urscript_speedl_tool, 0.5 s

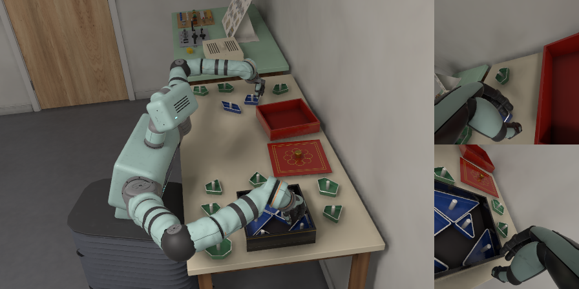R 159 985 992, 2 100 0, 74 -1 67, 21, tips 13 23 105, 18 56 105, 3 57 106. L 122 1024 1848, 0 100 -1, -47 -1 -88, 22, tips 13 -22 105, 17 -56 105, 3 -56 106. Base. Camera 1924, -4 57 82, 100 7 0

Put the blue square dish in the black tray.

speedl(in_tool([-0.037, -0.130, -0.074, 0.02, 0.01, 1.03]), a=5) # right
rq_move(187) # right
set_thumb([0.000, 0.000, 0.000]) # right
set_index([0.000, 0.000, 0.000]) # right
set_middle([0.000, 0.000, 0.000]) # right
speedl(in_tool([-0.127, -0.162, 0.054, 0.00, -0.01, -0.76]), a=5) # left
rq_move(185) # left
set_thumb([0.000, 0.000, 0.000]) # left
set_index([0.000, 0.000, 0.000]) # left
set_middle([0.000, 0.000, 0.000]) # left
set_base([0.000, 0.000, 0.000])
